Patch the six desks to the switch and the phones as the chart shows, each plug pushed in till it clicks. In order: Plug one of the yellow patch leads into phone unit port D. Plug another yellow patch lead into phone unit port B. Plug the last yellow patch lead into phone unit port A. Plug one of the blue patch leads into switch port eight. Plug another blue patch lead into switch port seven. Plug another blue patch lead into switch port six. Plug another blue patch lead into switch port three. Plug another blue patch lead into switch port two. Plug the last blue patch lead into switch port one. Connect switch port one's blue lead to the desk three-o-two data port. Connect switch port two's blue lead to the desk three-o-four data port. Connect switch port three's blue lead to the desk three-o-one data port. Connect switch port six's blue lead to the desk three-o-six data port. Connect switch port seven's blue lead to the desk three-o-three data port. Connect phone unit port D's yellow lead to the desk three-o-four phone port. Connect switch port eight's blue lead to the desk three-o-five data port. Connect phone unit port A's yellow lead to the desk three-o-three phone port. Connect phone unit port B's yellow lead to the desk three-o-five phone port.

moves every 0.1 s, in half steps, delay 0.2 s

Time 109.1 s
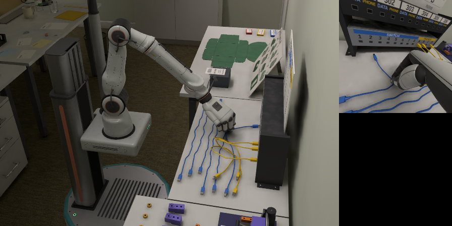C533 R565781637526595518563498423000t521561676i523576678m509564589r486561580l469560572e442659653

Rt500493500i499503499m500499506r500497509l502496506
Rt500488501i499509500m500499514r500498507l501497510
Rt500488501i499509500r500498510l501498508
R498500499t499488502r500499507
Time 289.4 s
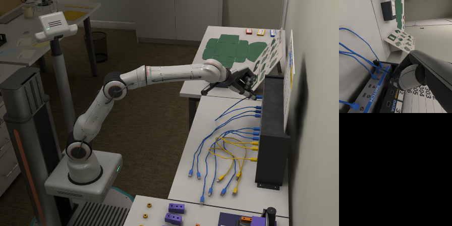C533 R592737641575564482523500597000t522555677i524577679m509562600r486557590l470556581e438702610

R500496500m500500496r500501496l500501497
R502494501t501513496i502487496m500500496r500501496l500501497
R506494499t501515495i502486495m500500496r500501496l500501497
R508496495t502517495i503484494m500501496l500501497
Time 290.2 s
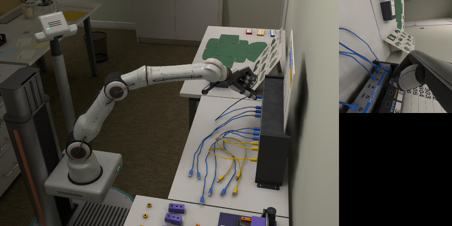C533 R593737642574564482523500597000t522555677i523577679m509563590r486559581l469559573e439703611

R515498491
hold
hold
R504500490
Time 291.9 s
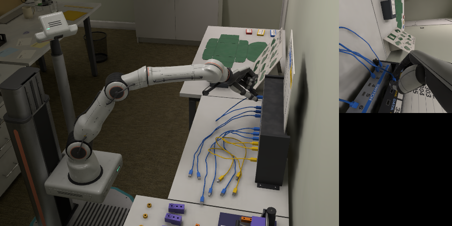C533 R594737640575564482523500597005t521547677i522585678m509562605r486557594l470555585e439702610

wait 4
R485484502
R465472506t500497500i499503500
R440460512500502500500t500492500i499509500
R423460513500504500500t500487500i499514500
R407466505500512500500t500488499i499512500
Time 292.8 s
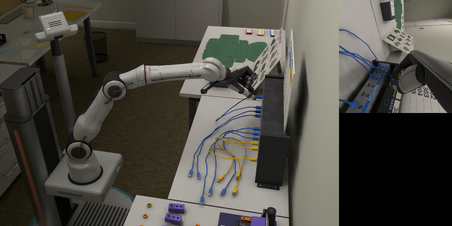C533 R590734641575564482523500597005t521547677i522585678m509562605r486557594l470555585e436700610

R398480492499522502500i500507500
R396492484501528503500t500497500
R398498478501532503500
R402500476499534502500
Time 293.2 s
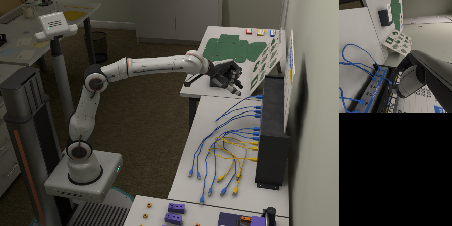C533 R572728642573563475532500595026t521534676i521599678m509562605r486557594l470555585e415691610

R407500474499534502500
R415504470499534502500
R421508464498534503500
R431514456498536503500
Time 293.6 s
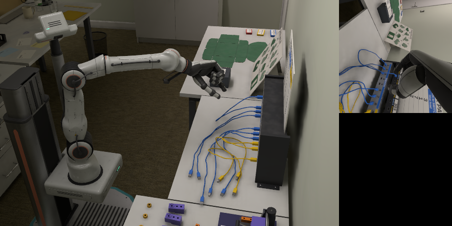C533 R550728636566564459553499585027t521533677i522600678m509562605r486557594l470555585e393687607

R441520448501540503500
R454524442499540502500
R462528436499540502500
R470530436499538502500
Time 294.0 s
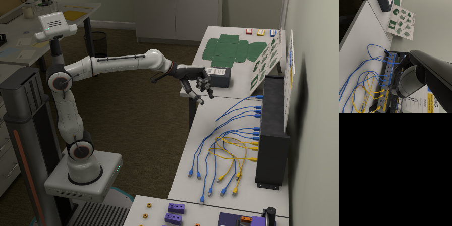C533 R534731627553564444573499568027t521533677i522600678m509562605r486557594l470555585e381687603

R472532432497538501500
R474532433497540501500
R473534431499540502500
R475532432499538502500
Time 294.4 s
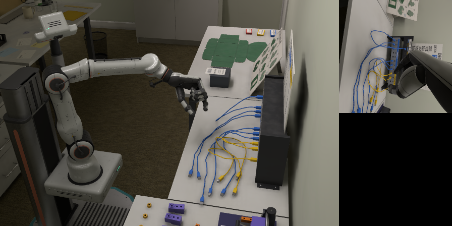C533 R526738613536564432589499546027t521533677i522600678m509562605r486557594l470555585e378687602

R474534429497540501500
R476534430497540501500
R476536430499538502500
R481546429499538502500
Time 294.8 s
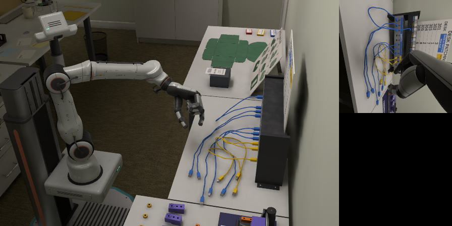C533 R519745597515565425598499518027t521533677i522600678m509562605r486557594l470555585e380687603

R488558429497538501500
R501572432496534502500
R510582435497530501500
R515572450497524501500
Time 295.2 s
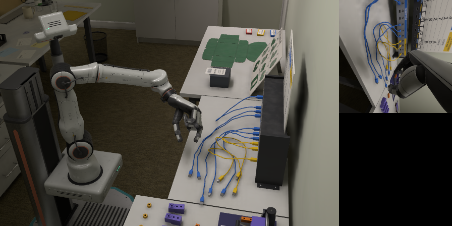C533 R513755583494565424600499491027t521533677i522600678m509562605r486557594l470555585e387687605

R513556465499516502500
R509532482500508500500
hold
hold
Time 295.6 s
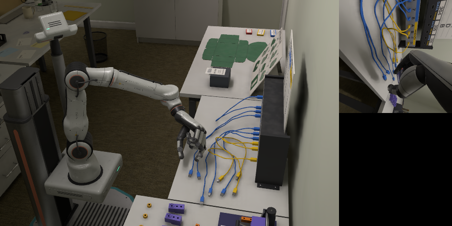C533 R515770572479565426596500473027t521533677i522600678m509562605r486557594l470555585e400687608

R498498499
hold
hold
hold
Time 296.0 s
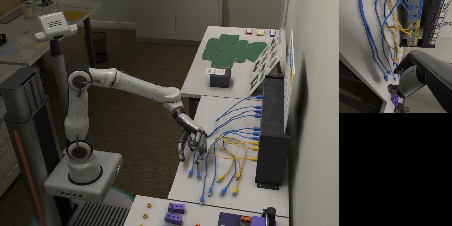C533 R516772571479564426596500472027t521533677i522600678m509562605r486557594l470555585e402688608

R499500497
hold
R500500500
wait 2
R500504493t501505500i500497500
R499508487t501506500i500492500
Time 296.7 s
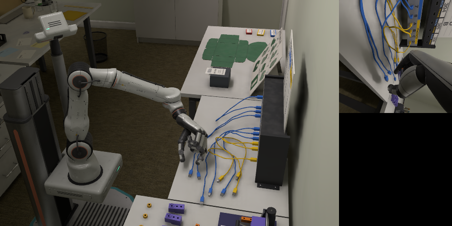C533 R516772571479564426596500472027t521533677i522600678m509562605r486557594l470555585e402688608

R499510483t500506500i500490500
R501510484t500505500i500496500
R501512487t500504500i500496500
R500514488t500504500
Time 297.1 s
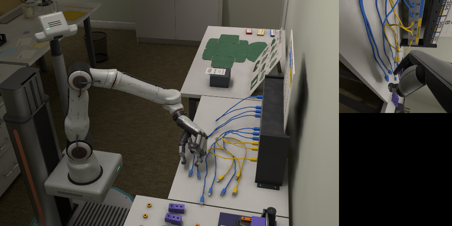C533 R516774569479564426596500472018t522538677i522593678m509562605r486557594l470555585e403688608

R499514490498498499500t500504499i500495499r500500499l500500499
R498516492t500502500i500499500r499500500l500500501
R499516494t500505499i500495499r500500499l500500499
R499518497t500511497i501490497m500500496r500500496l500501497
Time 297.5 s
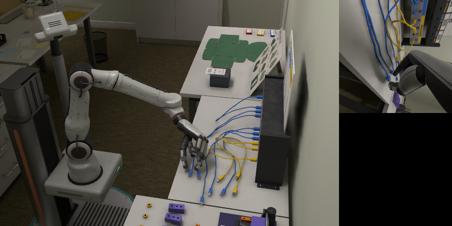C533 R516777567479564426596500473011t522543677i522589678m509562605r486557594l470555584e404688608

R498518499t500499500i500501500m499500501r500500501l501500500
R497516498r500500502
Rt500493502i499508502l500500502
R498504499i499507502
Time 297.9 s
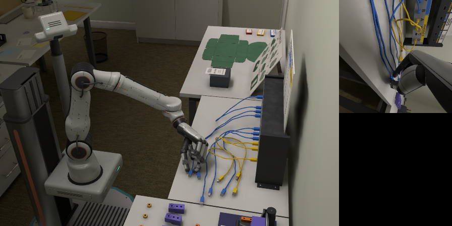C533 R516781566479564426596500473001t521550675i523583676m509562603r486557591l470556583e406688608

Rt501497501i499507502
Ri499507502
hold
Ri500506502
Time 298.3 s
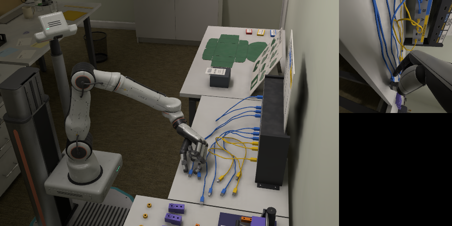C533 R516782566480564426596499473009t520544677i522587677m509562606r486557594l469556585e406688608

Ri500506501
R498502496t502499500i500506501m499500500
R499500497t501505500i501497500
Rt501506500i501495500
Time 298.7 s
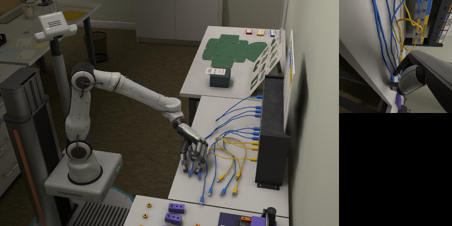C533 R516782566480564426596499473011t520543677i522589678m509562606r486557594l469556585e406688608

Ri500494500m501500499
R497502498t500505500i500493500
Rt500505500i501493500
Rt500505500i501492500
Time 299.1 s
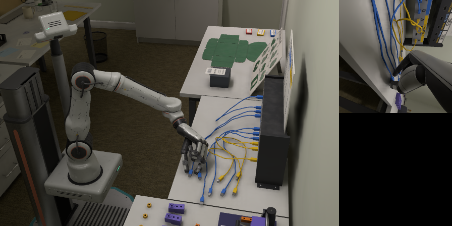C533 R517781566480564426596499473006t521548677i522587679m508562606r486557594l469556585e406688608

Rt500502500i501490499
Rt501506498i502490497m500500499r500500499l501500499
Rt502514495i503483494m500500496r500500496l501500496
Rt502522492i504478491m500500495
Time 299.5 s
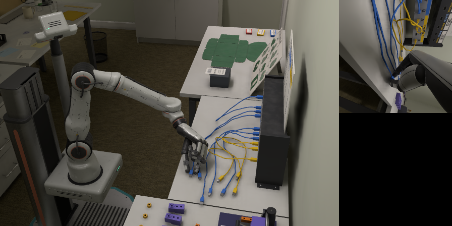C533 R517781566480564426596499473000t521551677i522583680m509562605r486557594l469556585e406688608

Rm500500495r500500496l501501496
Rt502521493i504476491m500500496r500500496l501501496
Rm500500496r500500496
Rm500500496r500501496l500501497
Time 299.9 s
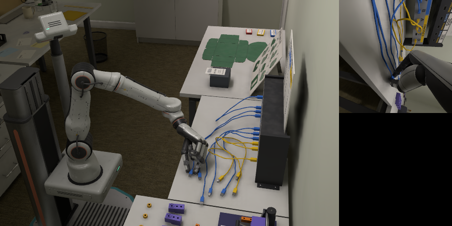C533 R517781566480564426596499473000t521553676i522582679m509562600r486557590l470556581e406688608

Rm500500496r500501496l500501497
R498498499t502520493m500500496r500501496l500501497
R498486499m500500496r499501496l500501497
R496470502502498501500t502519494i504478492m500500496r499501497l500501497
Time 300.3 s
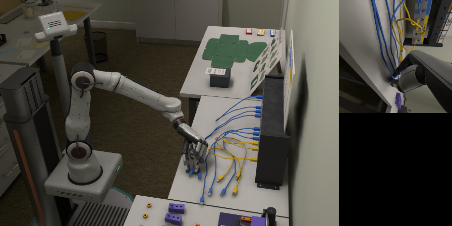C533 R517781566480564426596499473000t521553676i522582679m509563595r486558585l470558576e406688608

R496456510504488500500t502513496i503484494m500501496r499501497
R495456516507478500500t501509497i502488496r500502498
R492462523508470498500t501512497i502486496m500501498l500501499
R492468528510466499500t501515496i502484495r500502499
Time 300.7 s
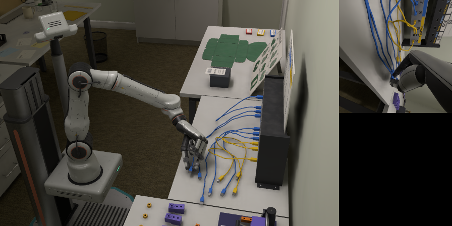C533 R516776567482565426597500477000t521552677i523581679m509563591r486558581l469559573e401688607

R493470529510464499500t502517495i503482494
R495468530510464499500t502519494i503480493
R497466534509464501500t502520493i504478492
R501462539509462501500t503521492i504477491
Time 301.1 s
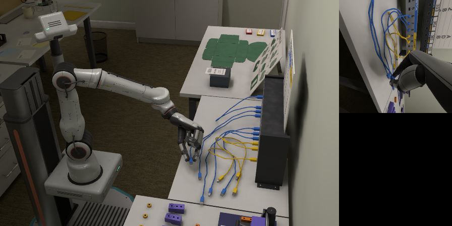C533 R516769573501569428600501502000t521552677i522581679m509564589r486560579l469560572e386687605

R505462541509462501500
R508458543508462503500t502521493
R512456545506462502500
R515454547506462502500
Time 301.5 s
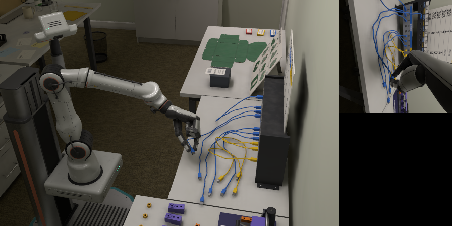C533 R518762581520572434596501529000t522552676i523581679m509564589r486560579l469560572e374688605

R515454547506464502500
R517452548506464502500
R517456548505464503500
R520454551505460503500
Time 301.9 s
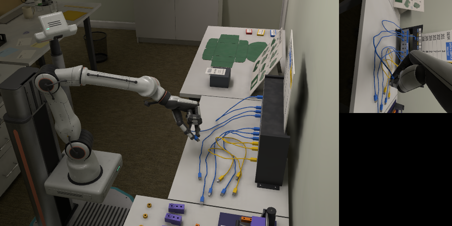C533 R521752592536574444584501555000t521552677i523581679m509564589r486560579l469560572e370688605

R524456548506460502500
R534458543506462499500
R550464537502462497500
R568472527502462494500
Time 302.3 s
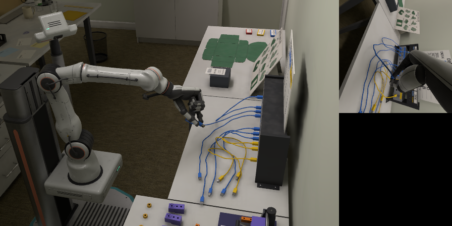C533 R526742604549576457565501576000t521552677i523581679m509564589r486560579l469560572e374688606

R587484515499464490500
R601492505499468487500
R606502496497474486500
R598506491496478483500
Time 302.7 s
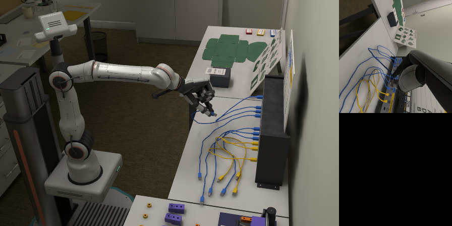C533 R541736611561574472542500591000t521552677i523581679m509564589r486560579l469560572e388687606

R580506489497482486500
R553502491498488489500t503521493
R524500496
hold
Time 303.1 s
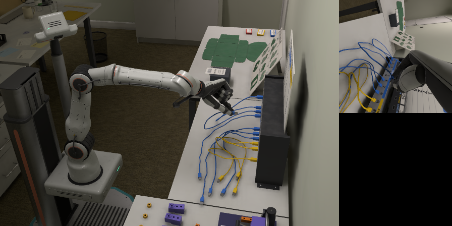C533 R562736610572567481526500597000t521552677i523581679m509564589r486560579l469560572e409689603

Rt503518495i503482494r499501500
R497498501501500498500t502511497i501488496
Ri501489497
R498498499
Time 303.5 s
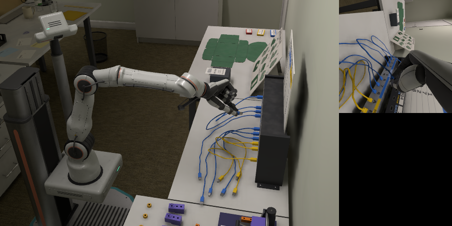C533 R566737610574565482524500597000t522552677i523581679m509564589r486561579l469560572e411690602

hold
R509498496
R526496493
R548496488503500499500
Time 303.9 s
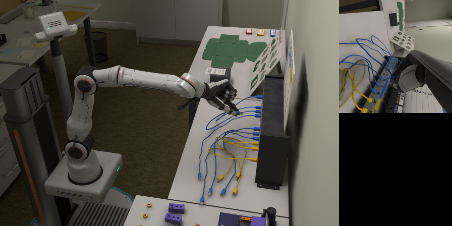C533 R566737610574565482524499597000t522552677i522582680m509564589r485561579l469560572e411690602

R567494483i502487496
R563496483502500497500t502513496i502485495
R547496490t502515495i503483494
R523494493t502517494i503481493
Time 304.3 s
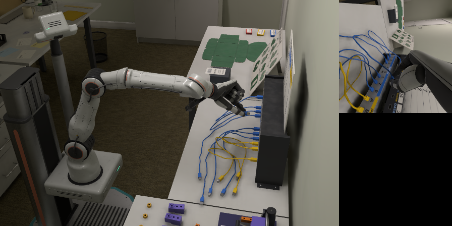C533 R576736607574565483524498597000t522552677i522582680m509564589r485561579l469560572e422693601

R508494498t502520494i503480493
R498496499501500498500t503520493i504479492
R497498501t502514496i502485495
Rt502511497i502489496
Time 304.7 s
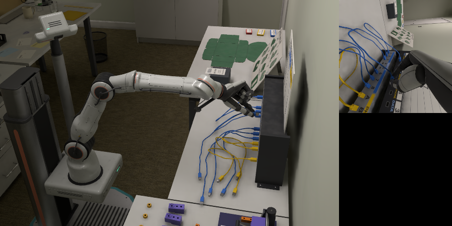C533 R583735606575564483524498597000t522552677i522581679m509564589r485561579l469560572e428696600

Rt501511497
hold
R497496501
hold
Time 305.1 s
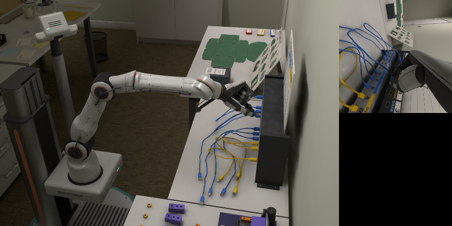C533 R583736606575564483524497597000t522552677i523582679m509564589r485561579l469560572e428696600

hold
hold
R505498496
R510500495
R513500494
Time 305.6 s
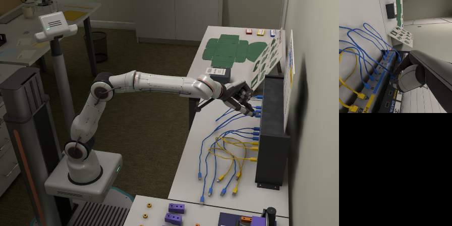C533 R583735606575564483524497597000t522551677i523582679m509564589r485561579l469560572e428696600

R509498496
R507496497
R507498497
Rt501512496i502488496
